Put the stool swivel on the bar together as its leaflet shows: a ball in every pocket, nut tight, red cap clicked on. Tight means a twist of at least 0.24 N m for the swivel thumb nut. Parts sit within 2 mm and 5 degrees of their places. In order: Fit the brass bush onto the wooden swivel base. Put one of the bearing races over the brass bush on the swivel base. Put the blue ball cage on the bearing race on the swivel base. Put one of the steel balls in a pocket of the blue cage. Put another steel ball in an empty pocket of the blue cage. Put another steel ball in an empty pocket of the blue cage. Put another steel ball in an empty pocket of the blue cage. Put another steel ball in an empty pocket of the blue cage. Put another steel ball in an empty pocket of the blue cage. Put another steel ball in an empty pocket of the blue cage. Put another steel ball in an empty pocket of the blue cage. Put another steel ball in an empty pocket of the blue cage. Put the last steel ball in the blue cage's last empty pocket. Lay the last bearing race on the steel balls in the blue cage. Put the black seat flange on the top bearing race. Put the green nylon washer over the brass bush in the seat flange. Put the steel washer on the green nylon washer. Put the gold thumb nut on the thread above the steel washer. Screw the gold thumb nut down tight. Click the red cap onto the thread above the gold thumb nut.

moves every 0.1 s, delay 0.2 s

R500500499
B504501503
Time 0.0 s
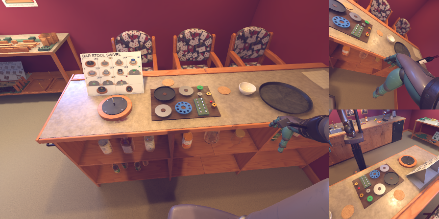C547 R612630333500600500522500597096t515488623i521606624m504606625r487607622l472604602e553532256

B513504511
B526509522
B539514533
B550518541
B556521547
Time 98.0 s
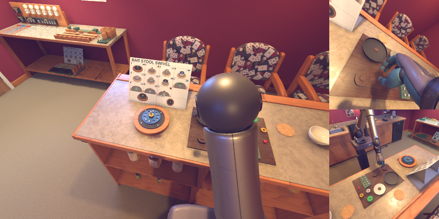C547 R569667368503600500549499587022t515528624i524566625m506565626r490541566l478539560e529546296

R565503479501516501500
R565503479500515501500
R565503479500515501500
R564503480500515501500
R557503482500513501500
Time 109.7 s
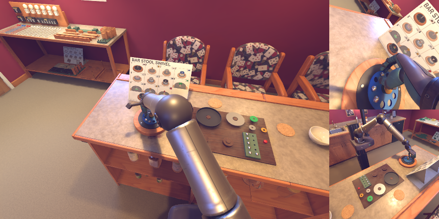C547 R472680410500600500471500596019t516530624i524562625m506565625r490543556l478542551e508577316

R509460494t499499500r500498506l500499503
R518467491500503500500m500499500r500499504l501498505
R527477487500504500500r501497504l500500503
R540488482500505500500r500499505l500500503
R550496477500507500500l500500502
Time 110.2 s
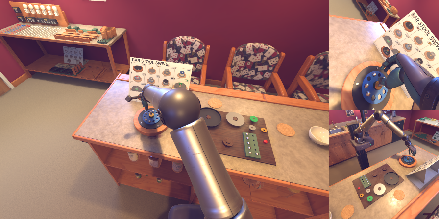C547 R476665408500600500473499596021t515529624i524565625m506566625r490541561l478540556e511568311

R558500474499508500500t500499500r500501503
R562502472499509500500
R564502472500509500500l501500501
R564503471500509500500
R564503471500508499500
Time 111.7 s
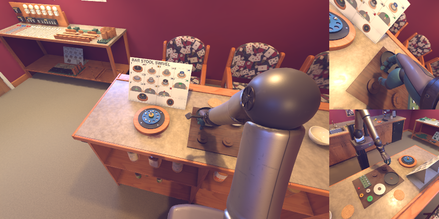C547 R554667374500600501511499599022t515528624i524565625m506565625r490540566l478539560e548544295

R564503471499509500500
R564503471499509500500
R564503471500509500500
R564503471500509500500
R564503471500509500500
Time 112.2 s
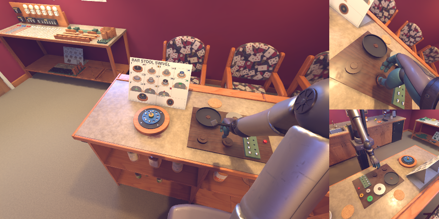C547 R582668362500600500524500597022t515528624i524565625m506565625r490540566l478539560e566543287

R564503471500509500500
R562503471500509500500
R556503474500508500500
R548505478500507500500
R536510483500505500500
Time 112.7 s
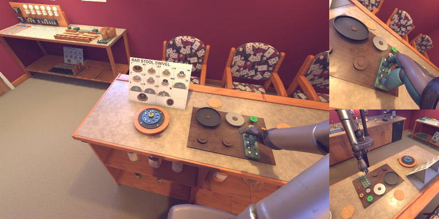C547 R609670349500600500537500593022t515528624i524565625m506565625r490540566l478539560e583545277

R524516488500503499500
R513521493500502499500
R506522497
R501516499
hold
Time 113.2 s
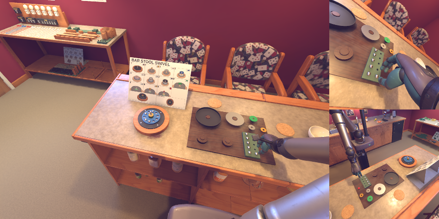C547 R622676344500600500543500590022t515528624i524565625m506565625r490540566l478539560e593550273

hold
hold
hold
hold
hold
R498500499
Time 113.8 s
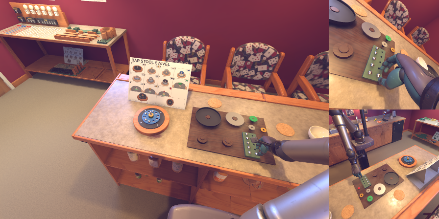C547 R622679344500600500543500590022t515528624i524565625m506565625r490540566l478539560e595552275

hold
hold
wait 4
R499506499
R498513498
R498517498
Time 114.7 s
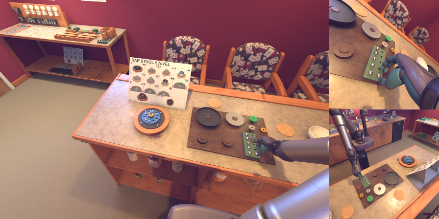C547 R622679344500600500543500590022t515528624i524565625m506565625r490540566l478539560e595552276

R499516498
R499510499
R499505499
hold
hold
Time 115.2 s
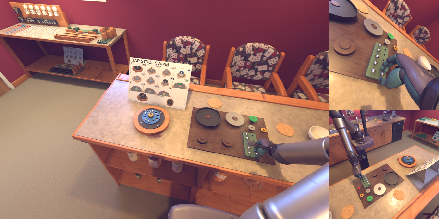C547 R622685343500600500543500590022t515528624i524565625m506565625r490540566l478539560e598556279

hold
Rt500504500i500497500m500495500
hold
Ri500497500m500495500
Rt500503501i500497501m500495500
Rt500503501i500497501
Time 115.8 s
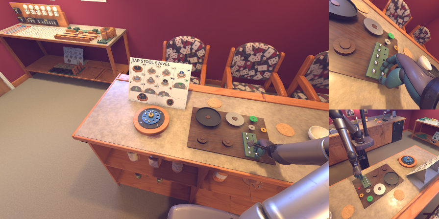C547 R622686344500600500543500590015t515531624i524562625m506561625r490540566l478539560e598556279

Rt500504500i500496500m500500499
Rt500504499i499499499m500498499
Rt501509497i499497499m500495498r500500498l501500498
Rt501513495i499496498m499491497r500500497
Ri499495498l501500497
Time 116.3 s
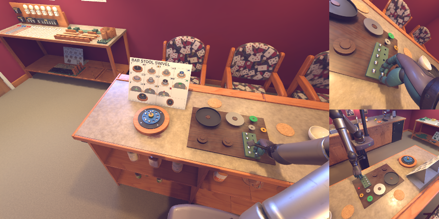C547 R622686344500600500543500590010t515534625i523558625m506560626r490540566l478539560e598556279

R499492499t500513496i499494498m499490496r500500497l501500497
R499479499t499508498i500497499m500492497r500500497
R496469500r500500497l501500498
R491467502r500500497l500500498
R482472505500501501500i499499500m500493497l500500498
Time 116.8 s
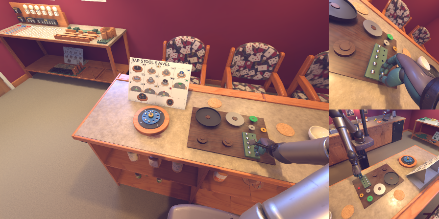C547 R621682343500600500543500590008t516535624i523556624m506558626r490540561l479539556e596554278

R471480510t499510497r500501497l500500498
R458487514500501501500
R447491519501501501500
R439492522501502501500t499509497i500498499r499501499l500501499
R436493523501502501500
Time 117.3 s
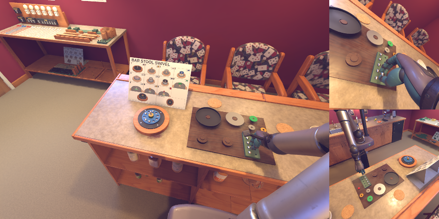C547 R610672348499600500544500590008t516535624i523557625m506558626r491541557l479539553e585546278

R436492523501502501500
R437493521500502501500r500501499l500501499
R439493521500502501500
R440493521501502501500
R441493521501502501500
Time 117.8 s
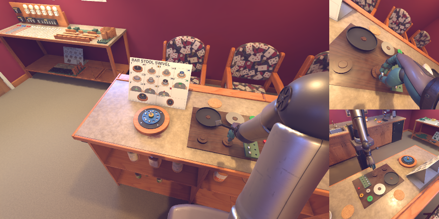C547 R583669358497600501547500588008t516535624i523556624m506558626r490542556l478541551e559542289

R441494521501502501500
R440494521
R438493522501502501500
R436492522
R435492523501502501500e421530486
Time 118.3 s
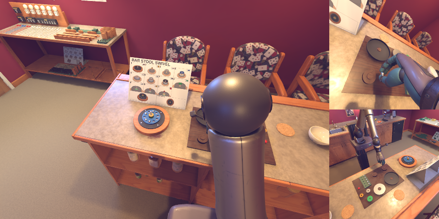C547 R558667368496600502550500587008t516535624i523556624m506558626r490542556l478541551e529545293

R434492523501502501500e426535484
R434492523e433538482
R435492523501502501500e442538483
R436493522501502501500e450539485
R436493522501502502500e457539487
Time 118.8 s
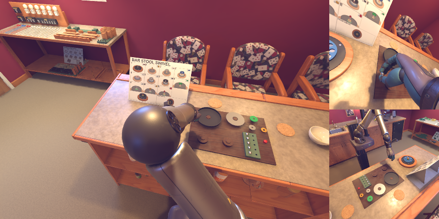C547 R529663379495600504553500585008t516535624i523556624m506558626r490542556l478541551e497557287

R436493522t498511496m500491496r500501500l500501500
R437493522501502502500t498513496i500497500
R441493521i499497499m499490495
R446494519501502501500
R458499515501501501500
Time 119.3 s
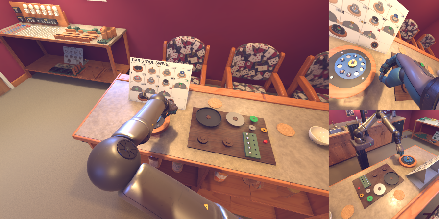C547 R501661389493600505555500583008t515535624i524556625m507558626r490543556l478542551e478574282

R471504510
R485512505
R493516502t499509497i500499500m500492496
R498514499
hold
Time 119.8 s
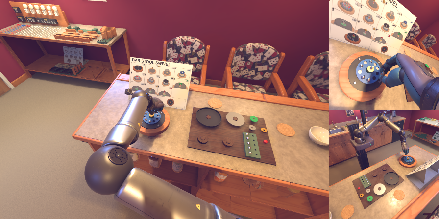C547 R486663395492600506556500583007t515535624i523556624m505558626r490543556l478542551e473584283

hold
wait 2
R501499499500501500500
Rt499510497
hold
Ri500498499
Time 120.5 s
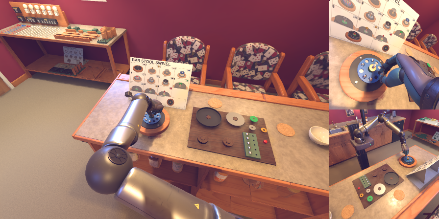C547 R485665395492599506557500582008t515535624i523556625m506558626r490543556l478542551e473586283

Rt499511496m500491496
hold
hold
hold
hold
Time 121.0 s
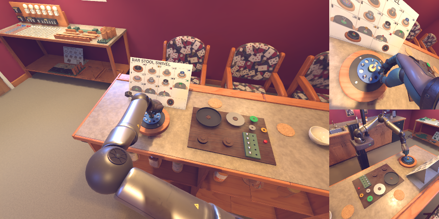C547 R485665395492600506557500582007t515535624i523556624m506558626r490543556l478542551e472586283

R502499498
hold
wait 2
R502509499
R503518500
R503527500e496517507
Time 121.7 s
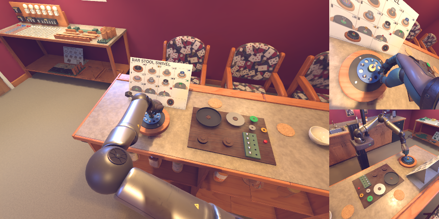C547 R486665395492600506557500582008t515535624i523556624m506558626r490543556l478542551e472586283

R502527500e495519506
R501527499
R501523499
R501515499
R501506499
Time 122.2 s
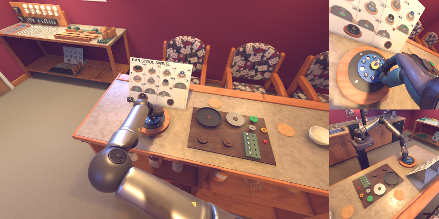C547 R486676396492600506557500582008t515535624i523556624m506558626r490543556l478542551e471592286

hold
Rt499512497m500491496
Rt499513496
Rt499510497m500493497
Rt500503499i500499500m500498499
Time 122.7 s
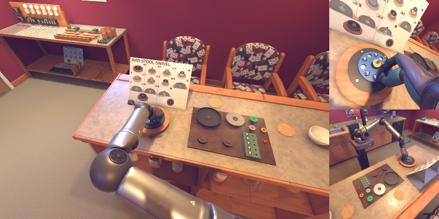C547 R486680396492600506557500582008t515534624i523556624m506558625r490543556l478542551e471594287

Rt500499500i500501500m500501500
Rt500497500i500504500m500503500
Rt500496499i500506500m500506500
Rt500495500i500507501m500508501r500499502l501498502
Rt500497500i500505501m500508501r500498506l500499503
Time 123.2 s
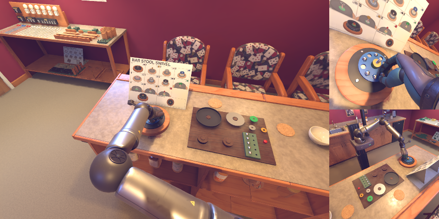C547 R486680396492600506557500582011t515532625i523557624m506559625r490543556l478542551e471594287

Ri500503501m500507501r500499504l501498506
R501497499i500502500r500499503l500499504
R501486499r500500502
R501472499m500500501l500500502
R504462498m500497500r500500502
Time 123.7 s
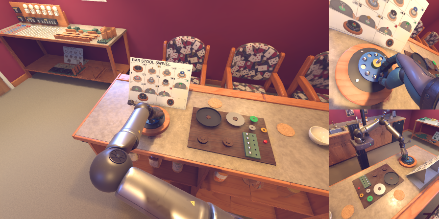C547 R486680396492600506557500582023t515528624i524564625m506568625r490541561l479540556e471594287

R509461497r500500502
R519468495500501500500r500500502l501500501
R528477495500502500500r500500502
R540487493499504499500l500500501e508486502
R551495492499505499500r500499501e510487505
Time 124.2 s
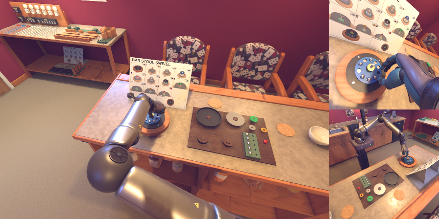C547 R489666395492599506557500582023t515528624i524565625m506566626r490541564l479539558e473585284

R560500490499505499500r500499501e512486509
R565502489499505499500
R568503488499505499500
R568504488499506499500
R568503488499506499500
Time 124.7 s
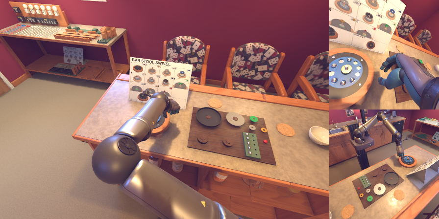C547 R511664392493600505563500578023t515528624i524565625m506566626r490540566l478539559e478578287

R567503488499506499500
R568503488499506499500
R568503488499506499500e529489522
R568503489499506499500
R567503489499505499500
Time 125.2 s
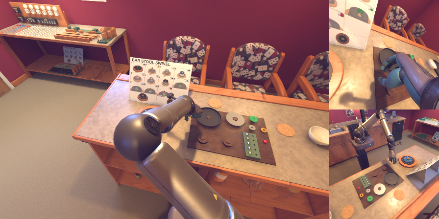C547 R540666387495600504569501572023t515528624i524565625m506566626r490540566l478539559e490570295

R567503489499505499500
R568503488499505498500
R568503488499506498500
R568503488499506499500
R567503489500506499500
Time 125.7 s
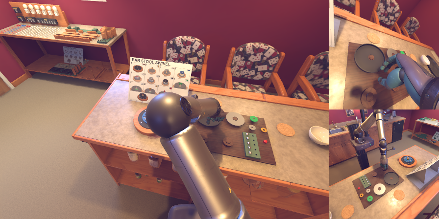C547 R569667383497600502575501566023t515528624i524565625m506566626r490540566l478539559e506564305

R568503489500506499500
R567503489499506499500
R566503489499506499500
R559504489499505499500
R551506490500504499500
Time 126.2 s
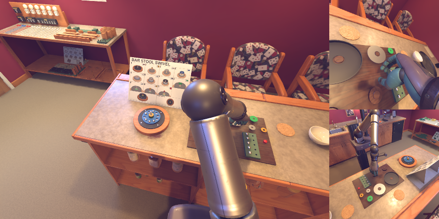C547 R599669378499600501581500559023t515528624i524565625m506566626r490540566l478539559e526562313

R538510493500503499500
R526516495
R514521497
R506522497
R502516498
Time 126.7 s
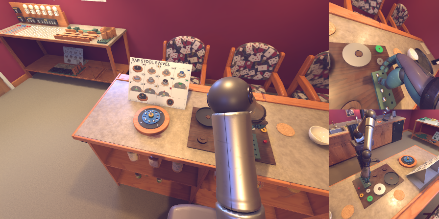C547 R619673375500600500584500555023t515528624i524565625m506566626r490540566l478539559e542565318

hold
hold
hold
hold
hold
R499500499
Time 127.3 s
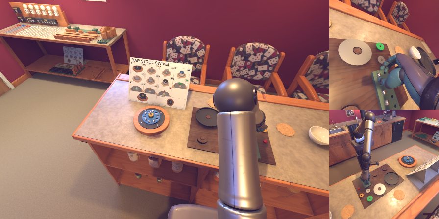C547 R621679374500600500584500554023t515528624i524565625m506566626r490540566l478539559e546567320

hold
hold
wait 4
R501507500
R502513500
R502518500
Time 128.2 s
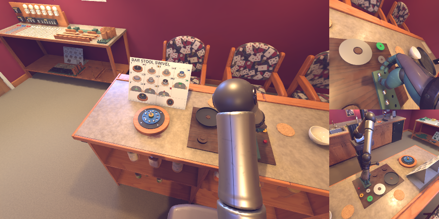C547 R620679374500600500584500554023t515528624i524565625m506566626r490540566l478539559e546567320

R502515500
R501510499
hold
hold
R500500498
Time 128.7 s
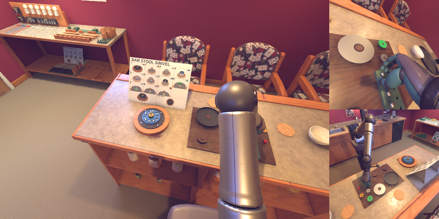C547 R621685375500600500584500554023t515528624i524565625m506566626r490540566l478539559e548570322

hold
Rt500504500i500496500m500495500
hold
Rt500504500i500496500m500494500
Rt500504500i500496500m500494500
Rt500504500i500496500
Rt500499500i500496500m500499499
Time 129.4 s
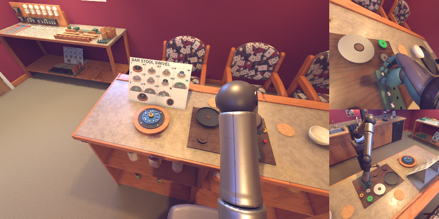C547 R621686375500600500584500554015t515532624i524562625m506561626r490540566l478539559e549570322

Rt500504498i500499499m500497498
Rt501510497i499498499m500495497r500500497l501500498
R500497499t501515495i499497498m500493497
R500486499t501513496r500500497l501500497
R499473499i499496499m499492497r500500497
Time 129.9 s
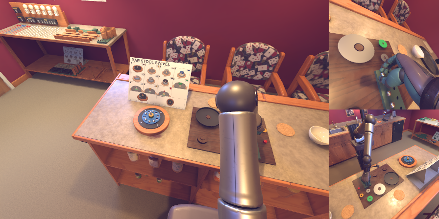C547 R621686375500600500584500554010t516534624i523557625m506559625r490540565l479539559e549570322

R494467500500499500500t499507498i500498499m499494497l500500498e479488492
R488469501500498500500r500500497l500500498
R476476504500495500500i500498499r500500497l500500498
R465484506500493500500m500494498l500501498
R451489508500490500500r500501497l500501498
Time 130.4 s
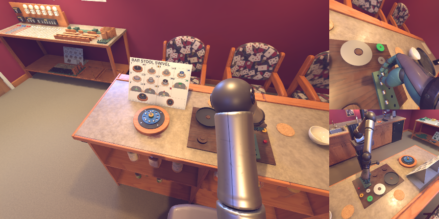C547 R619676375500600500583500555008t516535624i523557624m506559625r491540561l479540555e543566320

R442491510500488500500
R435492511500486500500l500501498
R433492511500486500500r499501499
R433493511500486500500
R433493511500486501500
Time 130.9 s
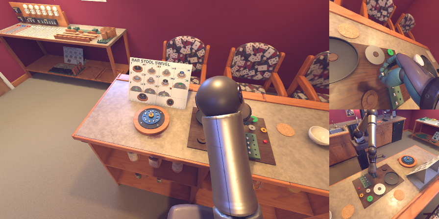C547 R598671379500600500574500567008t516535624i523557624m506559626r491541557l479541552e531560313

R434492511500486501500r500502499
R434492511500486501500
R434492511500486500500
R433492511500486500500
R433492511500486500500
